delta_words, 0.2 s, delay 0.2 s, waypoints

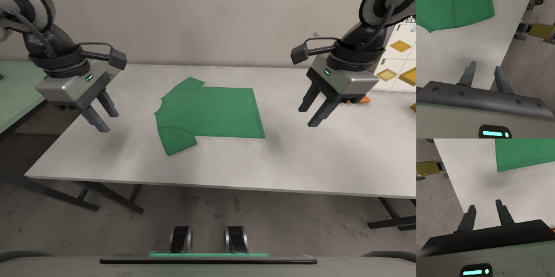R 254 235 264, 2 100 -1, 0 1 100, 45. L -245 237 246, -2 100 0, -1 0 -100, 42. Base. Head 0 52. Camera 401, 0 78 62, 100 0 0

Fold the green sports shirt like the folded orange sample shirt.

R left 1 tipaway 0 L near 1 tipaway 0 B505500463 E500500
